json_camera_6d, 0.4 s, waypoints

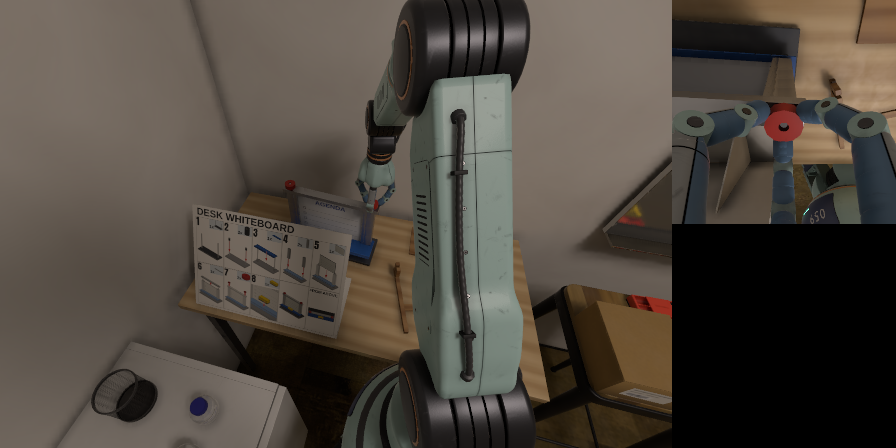R 101 -58 819, -1 66 75, 70 54 -47, 26, tips 0 -22 146, 18 10 146, -18 10 146. Base. Camera 805, 0 -66 -75
{"arm": {"position": [0.101, -0.058, 0.819], "rotation": [0.715, -0.521, 0.466, 0.699, 0.538, -0.471], "gripper": 0.026, "thumb": [0.000, -0.022, 0.146], "index": [0.018, 0.010, 0.146], "middle": [-0.018, 0.010, 0.146]}, "base": [0.000, 0.000, 0.000]}

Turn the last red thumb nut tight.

{"arm": {"position": [0.101, -0.059, 0.818], "rotation": [0.967, -0.186, 0.173, 0.254, 0.727, -0.638], "gripper": 0.011, "thumb": [0.000, -0.015, 0.143], "index": [0.007, 0.006, 0.141], "middle": [-0.009, 0.002, 0.141]}, "base": [0.000, 0.000, 0.000]}
